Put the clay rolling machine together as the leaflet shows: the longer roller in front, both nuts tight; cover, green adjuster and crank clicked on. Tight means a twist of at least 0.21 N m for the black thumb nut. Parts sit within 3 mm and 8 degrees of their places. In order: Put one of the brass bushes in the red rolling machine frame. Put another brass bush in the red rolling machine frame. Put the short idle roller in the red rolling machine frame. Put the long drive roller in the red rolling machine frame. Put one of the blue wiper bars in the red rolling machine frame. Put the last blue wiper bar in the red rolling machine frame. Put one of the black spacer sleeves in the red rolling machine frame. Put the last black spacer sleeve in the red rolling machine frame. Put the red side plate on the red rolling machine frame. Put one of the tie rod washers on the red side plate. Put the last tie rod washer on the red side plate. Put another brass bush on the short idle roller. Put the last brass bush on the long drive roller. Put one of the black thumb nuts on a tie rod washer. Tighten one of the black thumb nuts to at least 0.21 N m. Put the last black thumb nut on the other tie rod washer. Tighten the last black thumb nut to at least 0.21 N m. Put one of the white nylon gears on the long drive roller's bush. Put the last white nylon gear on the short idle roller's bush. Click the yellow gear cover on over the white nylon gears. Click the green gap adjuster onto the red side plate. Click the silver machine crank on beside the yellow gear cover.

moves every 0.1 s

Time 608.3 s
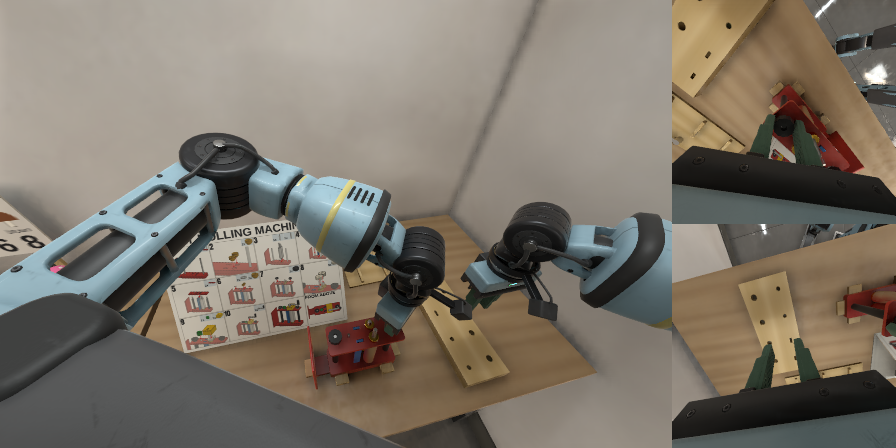C541 R573615312500600500402500479028e624554254 L530619305501600501424501434027e458543324

L500501501499553500500
L500501501499553501500
L501501501499553501500
L501501501499552500500
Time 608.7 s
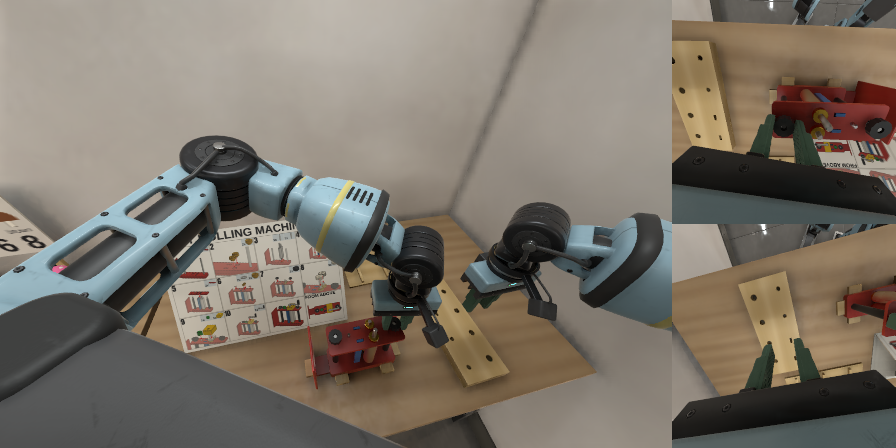C541 R574615312500600500402500479028e624555254 L530620305500600500400500509027e458544324

L501501501499553500500
L501501501500553500500e501500500
L501501501500553500500
L501501501500553500500
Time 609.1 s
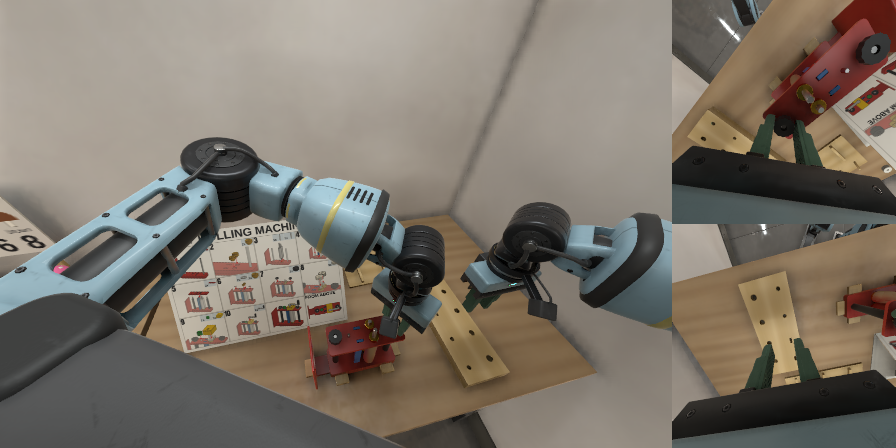C541 R573615312500600500402500479028e624555254 L530619305500600499438500579027e458544324

L501501501499553500500
L501501501499553500500
L501501501499541499500
L501501500499520499500
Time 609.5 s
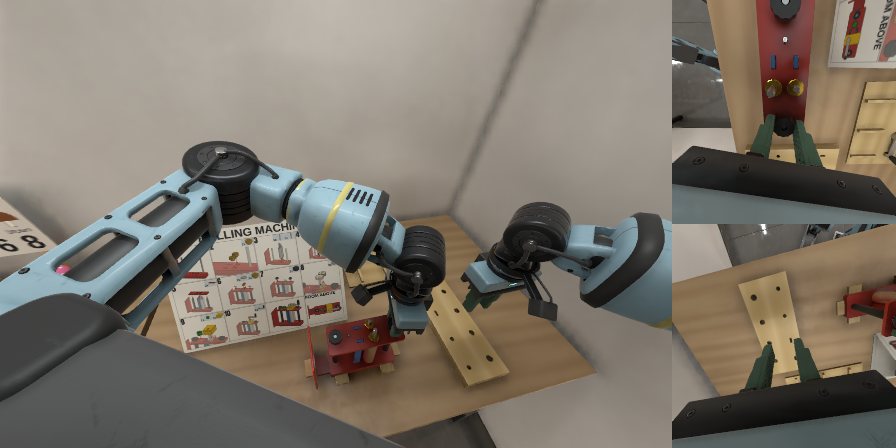C541 R573615312500600500402500479028e624555254 L530620305499600500507500600027e458546325

hold
hold
L500500500500500500500
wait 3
L500500500500500500510
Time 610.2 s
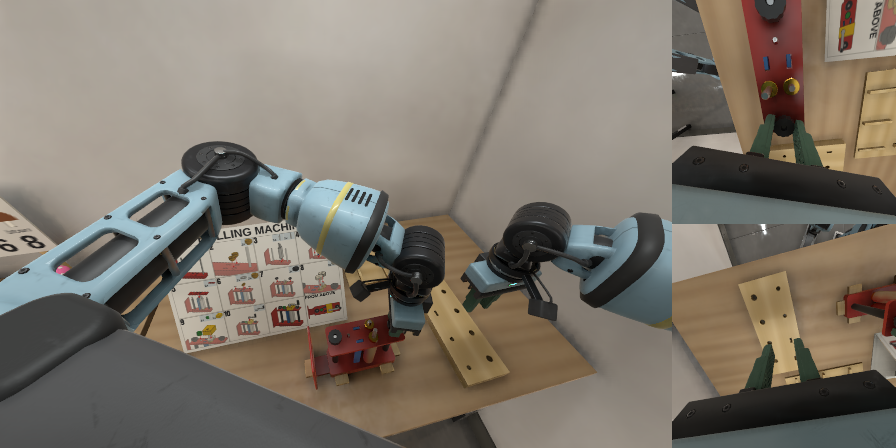C541 R573615312500600500402500479028e624555254 L530619305499600500512500599027e458546324

L501500500500499500507
L502501501
hold
L500500500499499500500
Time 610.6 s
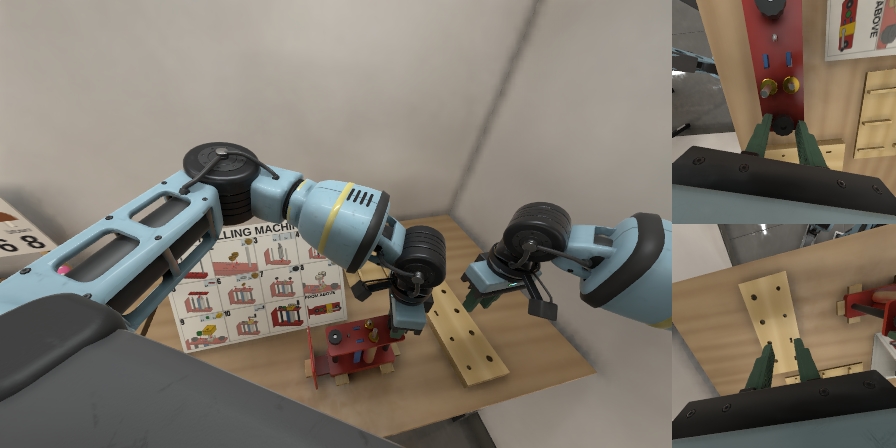C541 R573615312500600500402500479028e624554253 L530620305499600500511500599034e458546324

L500500500499482500500
L500500500500460500500
L500500500501449500500
L500500500501447500500
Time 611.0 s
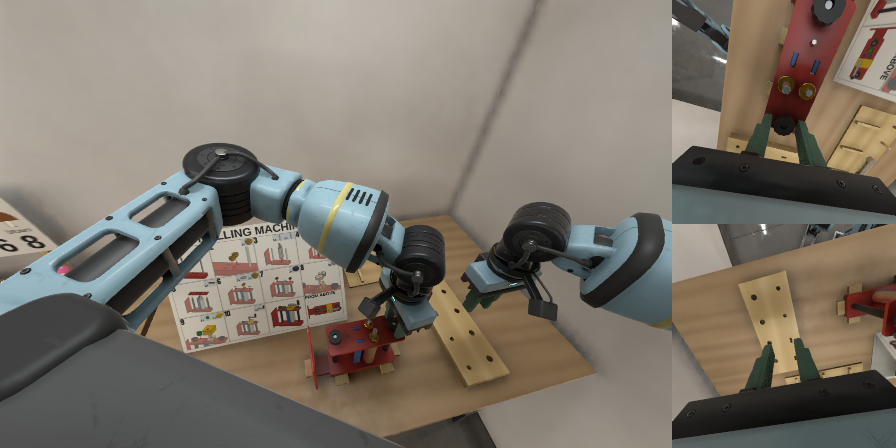C541 R573615312500600500402500479028e624554253 L530620305500600499462500592034e458546324

L500500500500448500500e501496500
L500500500500447500500
L500500500500447500500
L500500500500447500500
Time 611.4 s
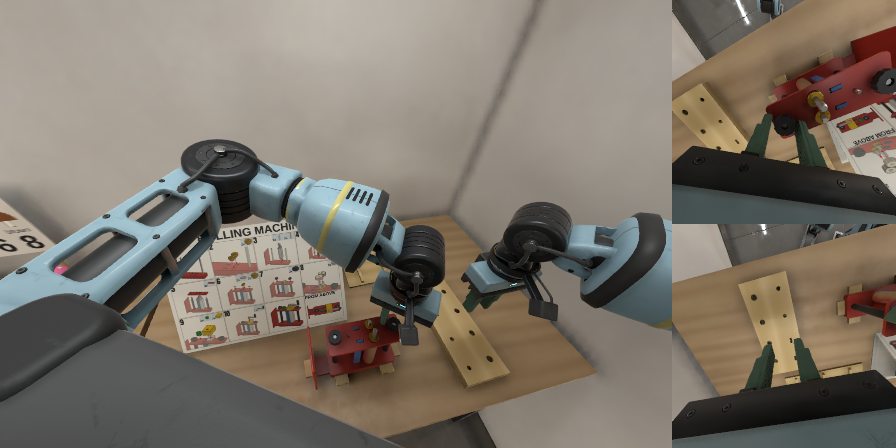C541 R573614311500600500402500479028e624554253 L530619305500600500407500537034e458545324

L500500500500447500500
L500500500501447500500e502496499
L500500500501446501500
L500500500500447500500
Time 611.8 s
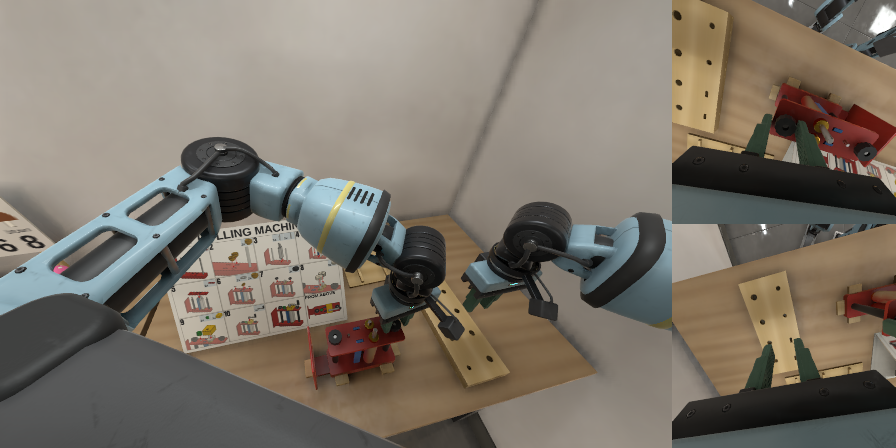C541 R573615312500600500402500479028e624554253 L530619305500600501410500457034e458544324

L500501500500448500500
L500500500500447500500
L500500499500447500500e501496499
L499500500501446500500
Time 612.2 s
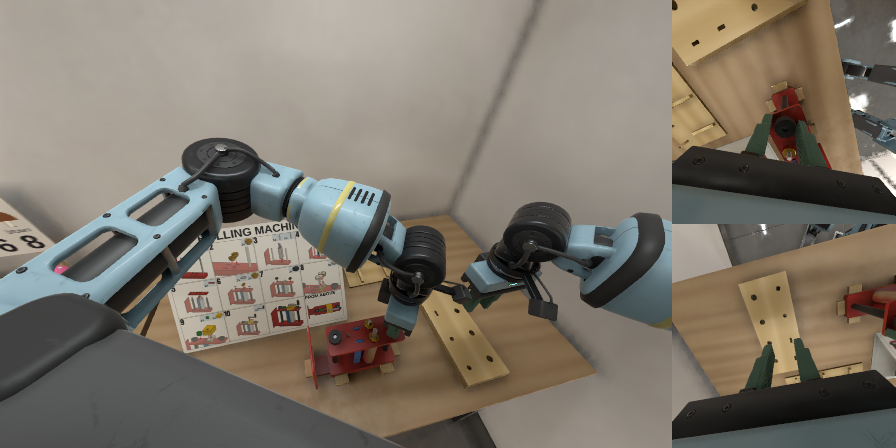C541 R573615312500600500402500479028e624554253 L530620305500600500469500405034e458544324

L500499500501447500500
L500500500500447500500
L500500500500447500500
L500500500501448501500e502495499
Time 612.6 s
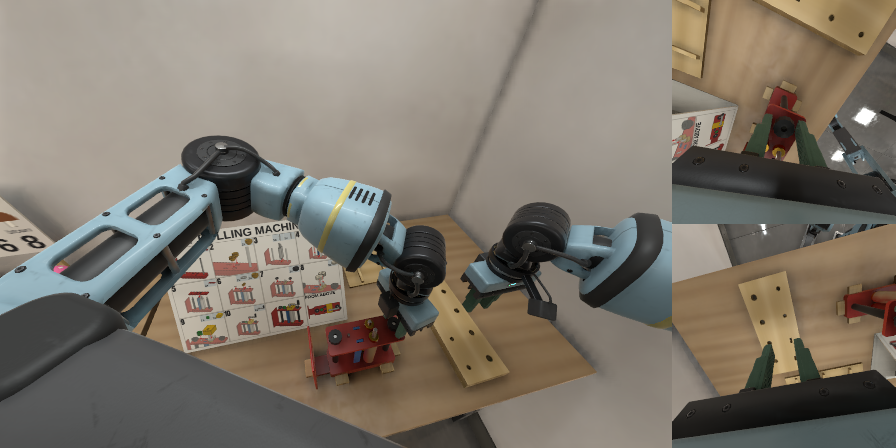C541 R573615312500600500402500479028e624555254 L530620306500600500548500412034e458544324

L500500500501447501500
L500500500501447500500
L500500500500447500500
L500500500500447500500e501496500
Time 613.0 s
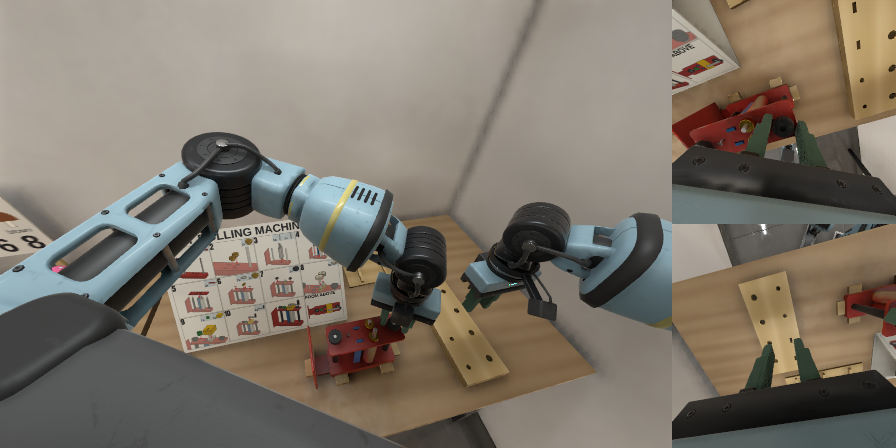C541 R573615312500600500402500479028e624555254 L530620306499600500596501474034e459542324

L500500500500447500500
L500500500501449500500
L500499500501465500500
L500500500500486500500
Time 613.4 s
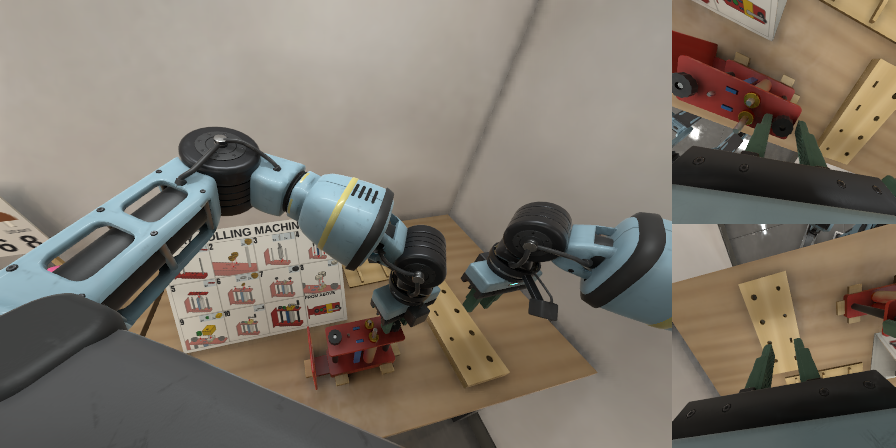C541 R573614312500600500402500479028e624554253 L530619305499600500591501542034e459541324

hold
L500500500500500500483
hold
hold
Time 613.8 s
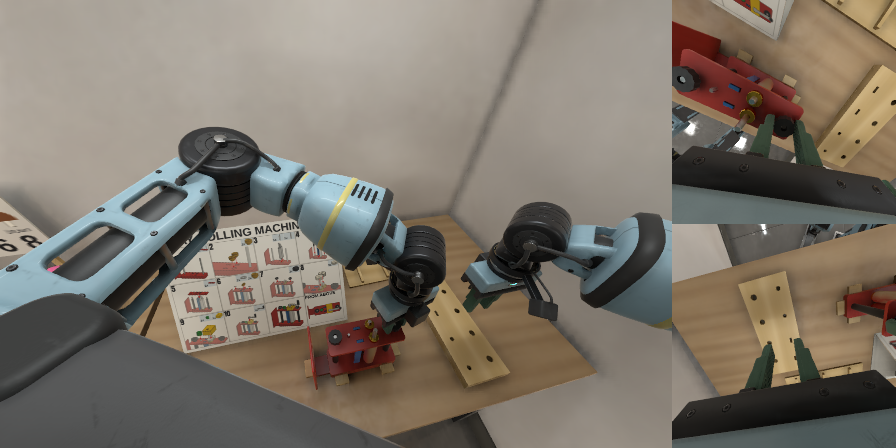C541 R573615312500600500402500479028e624554253 L530619305499600500590501544027e459541324

hold
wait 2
L501500500500502500500
L501500500500519500500
L501500500500540500500
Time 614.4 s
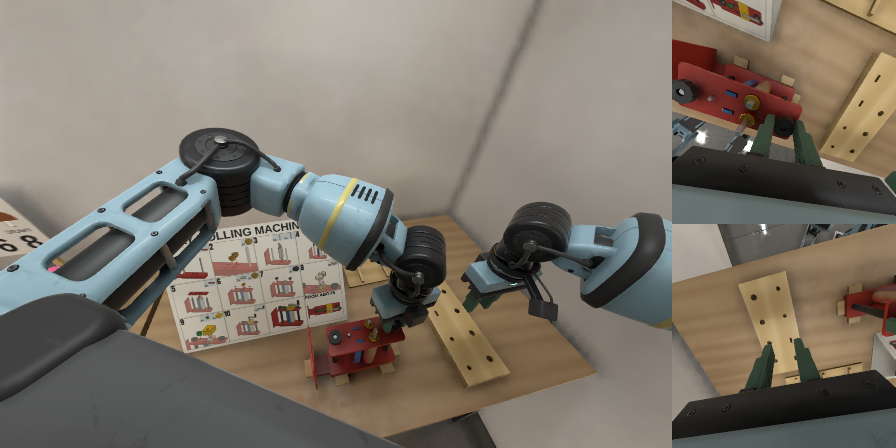C541 R573615312500600500402500479028e624554253 L530620305499600500597501525027e459541324

L501500500499550500500
L501500500499553500500e500501500
L501500500499554500500
L501500500499553500500
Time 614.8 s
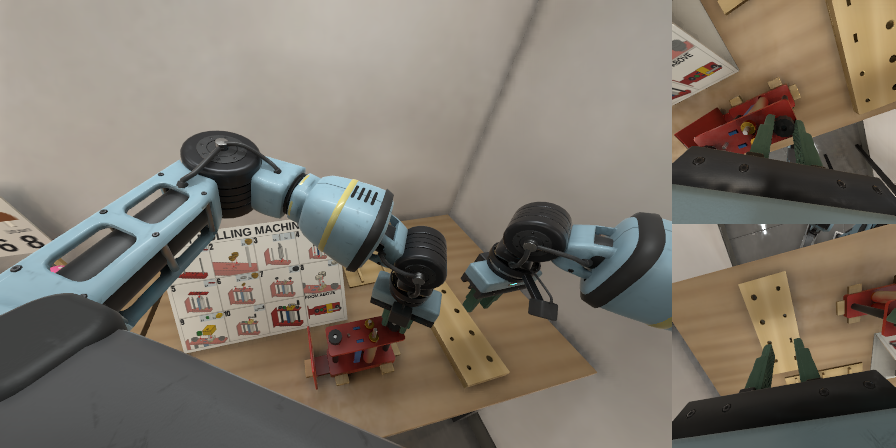C541 R573615312500600500402500479028e624554254 L530620305499600500585501448027e459542324

L501500501499553500500
L501500501499553500500
L501500501499553499500e499500500
L501500501499553499500
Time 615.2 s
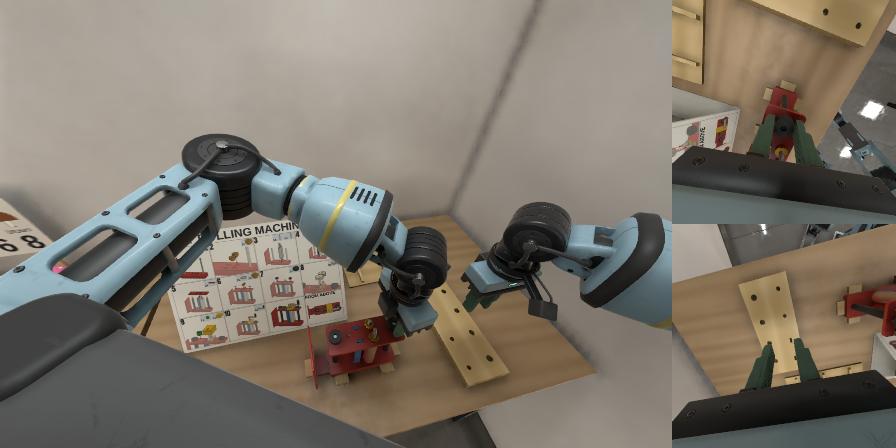C541 R573615312500600500402500479028e624555254 L530620305499600501520501402027e459543324

L501500501499553499500
L501500501499553500500
L501500501499554500500
L501500501499553500500
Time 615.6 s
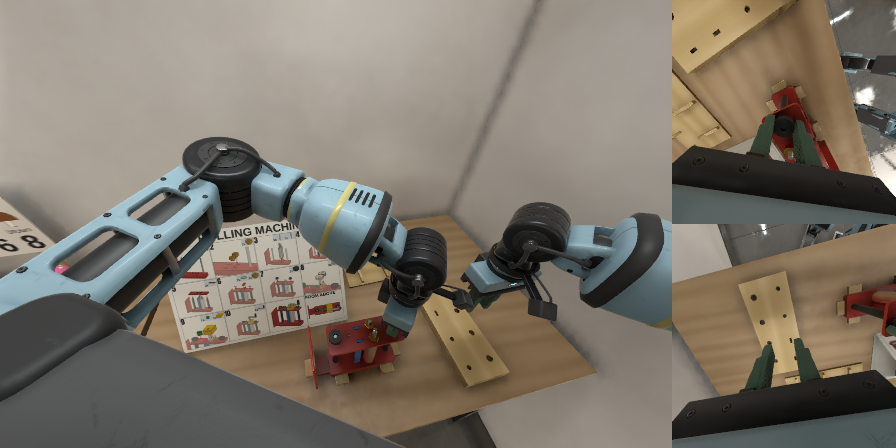C541 R573615312500600500402500479028e624555254 L530620305499600501443501418027e459544324

L501500501498553500500
L501500501498553500500e498500500
L501500501499553500500
L501500502499553500500
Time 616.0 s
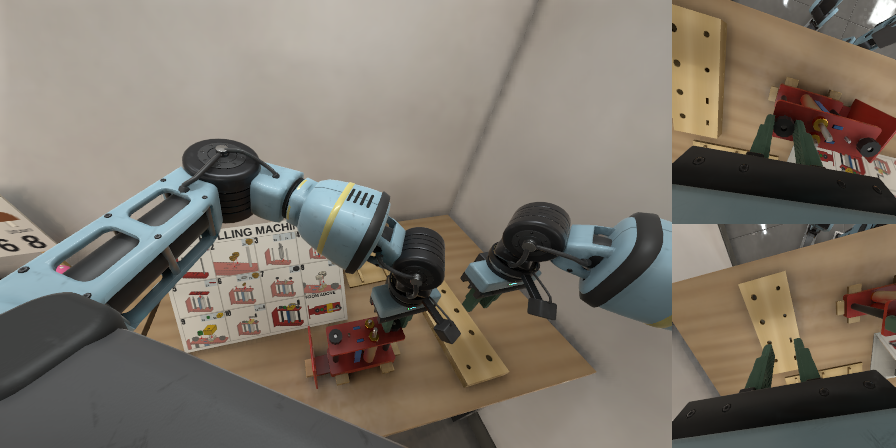C541 R574615312500600500402500479028e624555254 L530620305500600500401500485027e458545325

L501500502499553500500
L501500502499553500500
L501500501500553500500
L501500501500553500500
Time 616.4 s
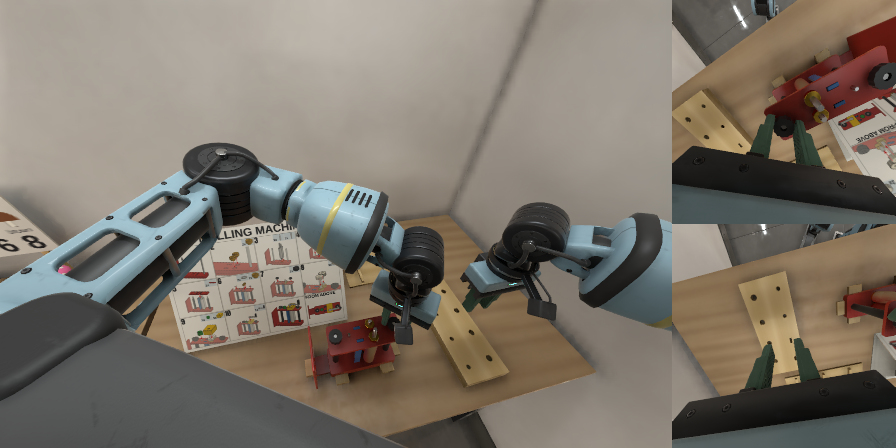C541 R574615312500600500402500479028e624555254 L530620305500600500420500561027e458546325

L502500501499554500500e501499500
L502500501499553500500
L502500501500554499500
L502500501499552499500
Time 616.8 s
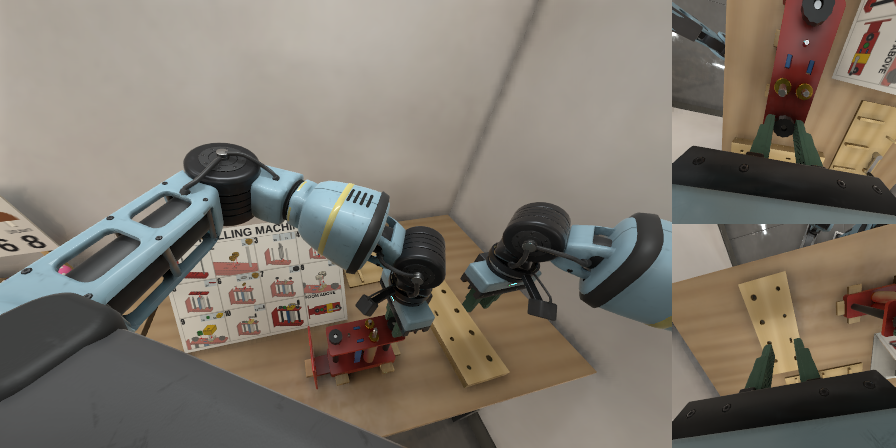C541 R573615312500600500402500479028e624555254 L530620305499600500489500599027e458546325

L502500501499535499500
L502500501499514499500
hold
hold
L500500500500500500500
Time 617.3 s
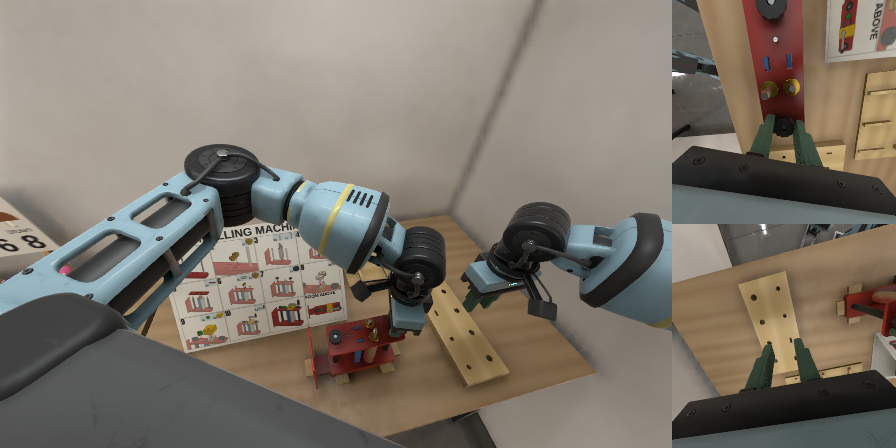C541 R574615312500600500402500479028e624555254 L530620305499600500512500599027e458547325

hold
hold
hold
L501500500500500500510
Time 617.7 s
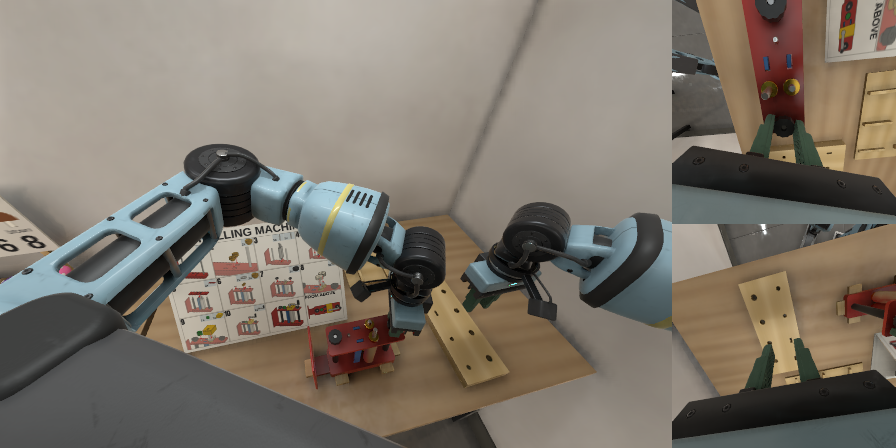C541 R573615312500600500402500479028e624555254 L530620305499600500512500599028e458546325

L501500501500500500507
L502500501499499499500
L501500500499485499500
L500500500500464500500
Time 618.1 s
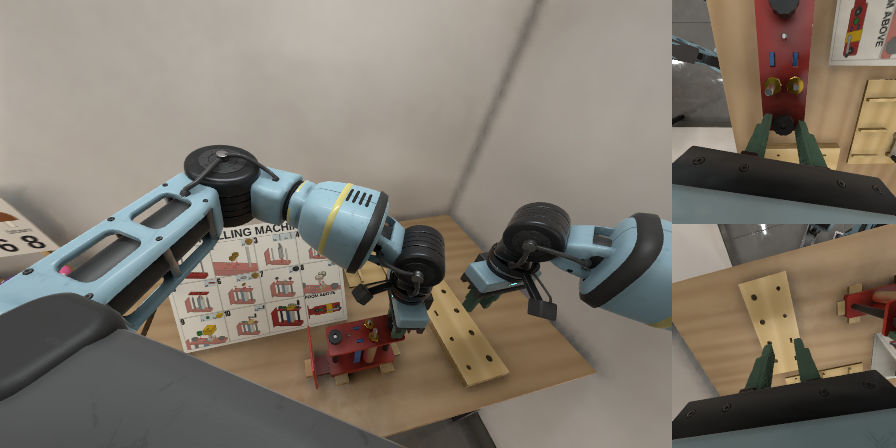C541 R573615312500600500402500479028e624555254 L530620306500600499495501600034e458547325

L500500500501451501500
L500500500501447500500
L500500500501447500500e501496500
L500500500501447500500
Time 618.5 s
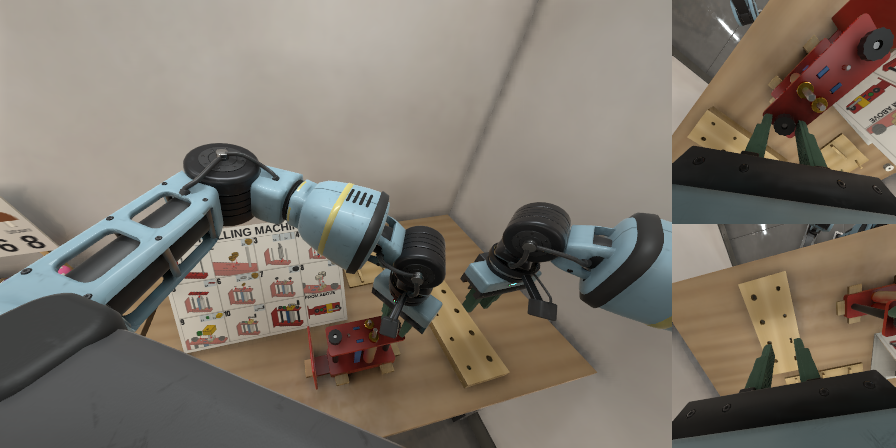C541 R573615312500600500402500479028e624554253 L530620305500600500425500566034e458546324

L500500500501447500500
L500499500501447500500
L500500500501448500500
L500500500501447500500e502498499
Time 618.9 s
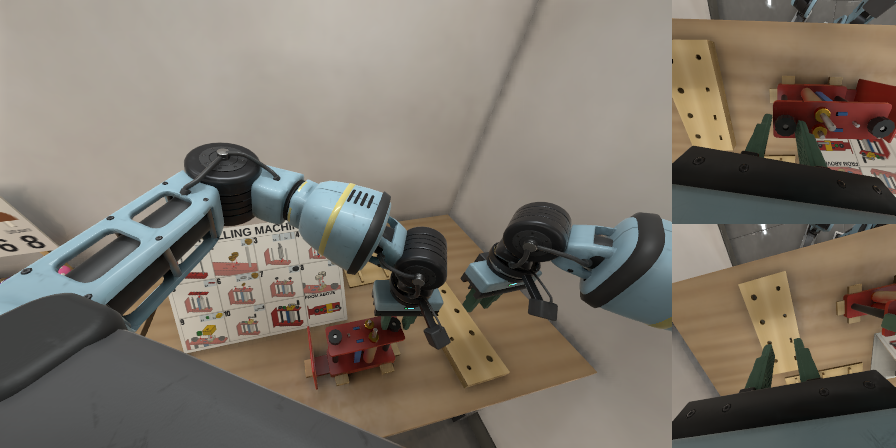C541 R573615312500600500402500479028e624554254 L530620305499600501400499490034e458546324

L500500500500447500500
L500500500500447500500
L499500500501447500500
L500500500501447500500e502496499
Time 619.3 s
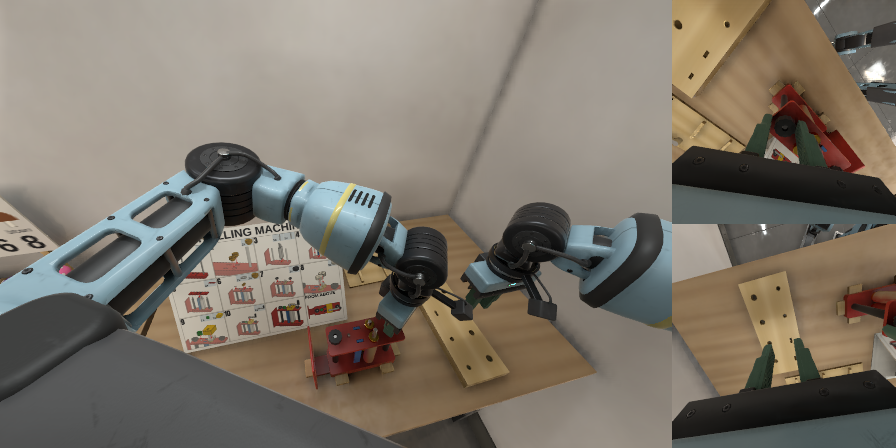C541 R573615312500600500402500479028e624555254 L530620306499600501439500421034e459546324

L500500500501447500500
L500500500501448500500
L500500500500448500500
L500500501500447500500
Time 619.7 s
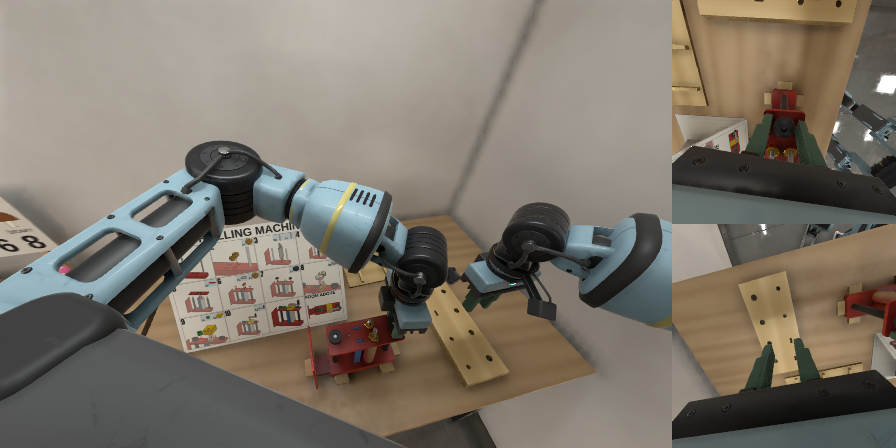C541 R573615312500600500402500479028e624555254 L530620306498600500515500401034e459545324

L500500500501446501500e502496500
L500500500501447501500
L500500500501447500500
L500499500501447500500
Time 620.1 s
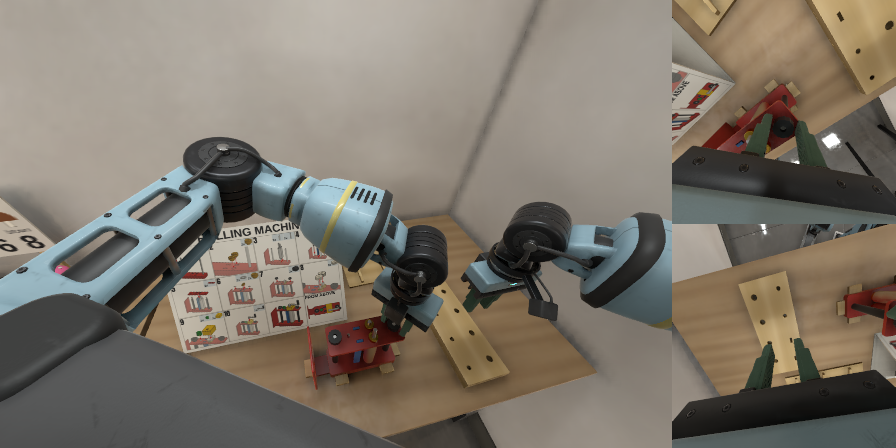C541 R573615312500600500402500479028e624554253 L530620305498600499582501443034e459544324

L500500500501447500500
L500500500501447500500e501495499
L500500500501446501500
L500500500501447501500
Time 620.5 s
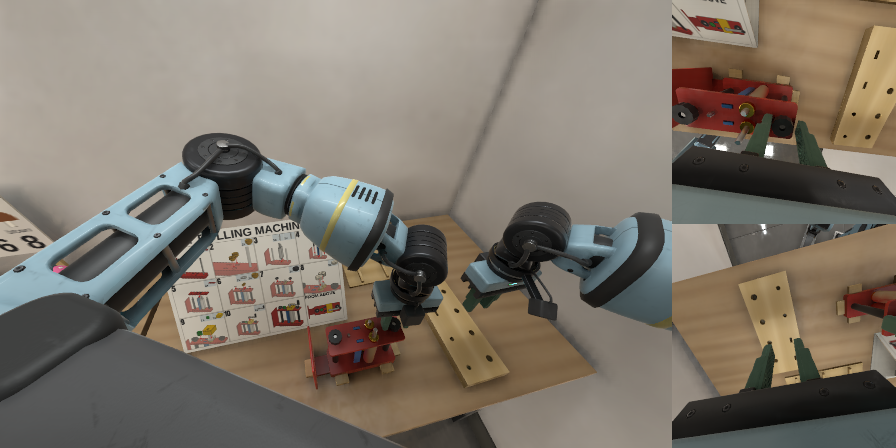C541 R573615312500600500402500479028e624554254 L530620306498600499598502520034e459543324

L500501499500461500500
L500500500500483500500
L500499500500496500500
L500500500500500500482
hold
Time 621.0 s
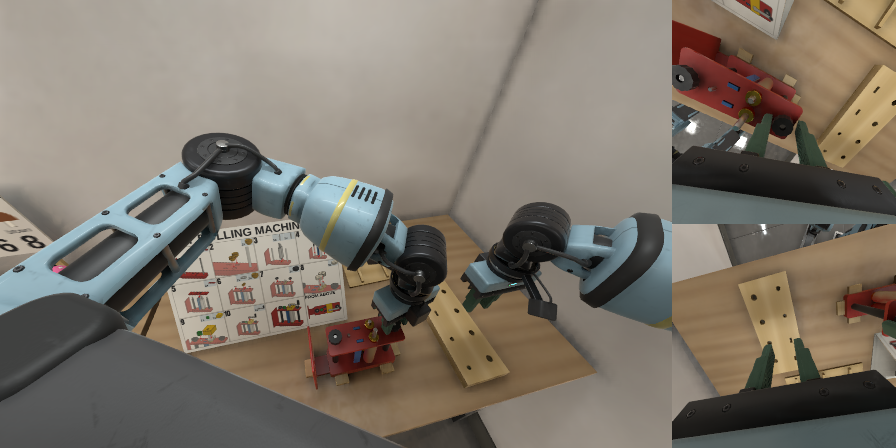C541 R573615312500600500402500479028e624555254 L530620305499600499590502544034e459543324

hold
hold
hold
hold
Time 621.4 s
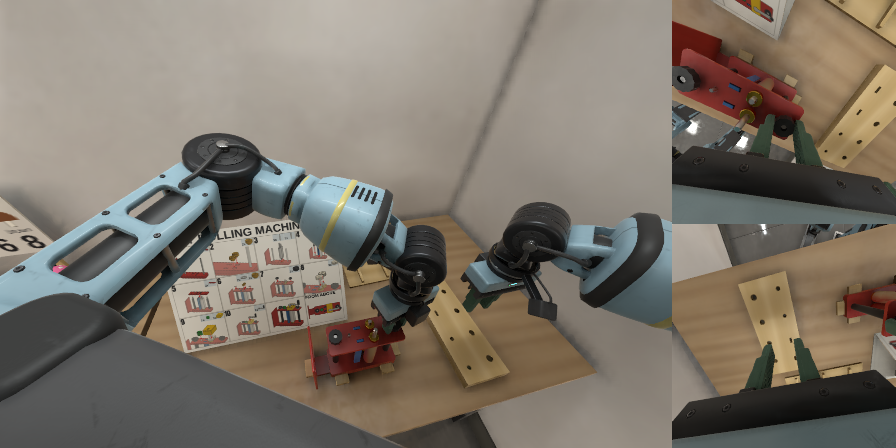C541 R573615312500600500402500479028e624555254 L530620305498600499590502544026e459543324

hold
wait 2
L502500501500512499500
L502500501500531499500
L502500501499543499500
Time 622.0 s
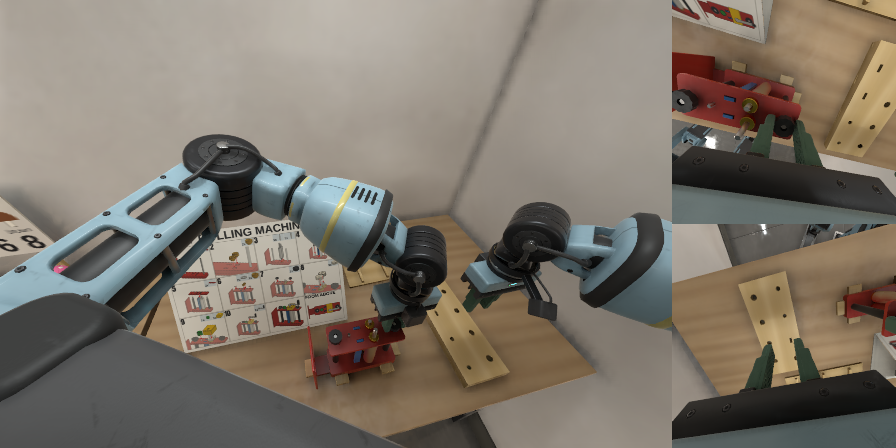C541 R573615312500600500402500479028e624555254 L530620305498600499599502515026e459543324

L502500501499546499500
L502500501499546499500
L501500501499546499500e501499500
L501500501499546499500
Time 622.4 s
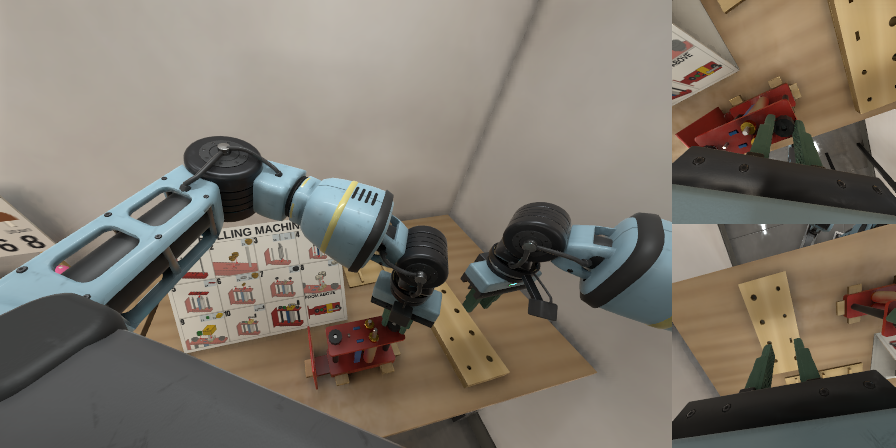C541 R573615312500600500402500479028e624554254 L530620305497600499586502448026e459544324

L501500501499547499500
L501500501499542499500
L501500501499533499500
L501500501499529499500
